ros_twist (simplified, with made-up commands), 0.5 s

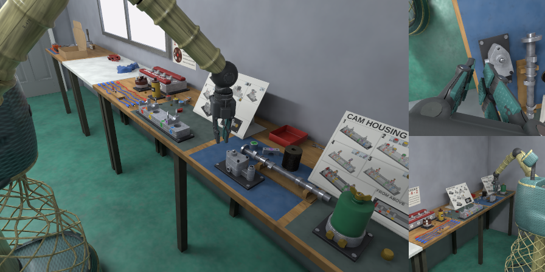R 777 -438 177, 1 0 -100, 92 -39 1, 18. Base. Camera 277 -1092 641, 47 73 -49, 85 -53 2

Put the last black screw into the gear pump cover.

twist: {linear: {x: 0.002, y: 0.004, z: 0.000}, angular: {x: -0.01, y: 0.01, z: 0.02}}
gripper: {position: 0.018}
cmd_vel: {linear: {x: 0.000, y: 0.000}, angular: {z: 0.373}}
